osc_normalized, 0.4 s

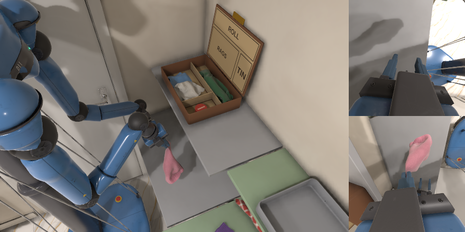R 438 -83 324, 41 3 -91, -91 -8 -41, 2. L 417 101 94, 7 -67 -74, -100 -4 -5, 49. Base. Camera 303 -669 1196, 20 63 -75, 93 -36 -5

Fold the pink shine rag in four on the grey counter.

[0.000, 0.000, 0.000, 0.000, 0.000, 0.000, 0.99, 0.037, -0.020, 0.114, -0.144, 0.015, -0.021, 0.03, 0.000, 0.000, 0.000]
